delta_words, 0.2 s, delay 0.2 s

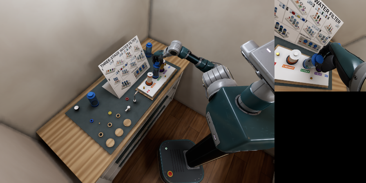R 149 765 778, 0 100 -1, -67 0 74, 28, tips 17 27 124, 22 70 126, 4 70 125, -13 64 122, -28 66 110. Base. Camera 954, 0 82 57, 100 0 0

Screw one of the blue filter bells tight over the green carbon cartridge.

R down 3 away 3 cw 46 close 1t500498500i500501500m500502500r500502500l500501500 B500500500
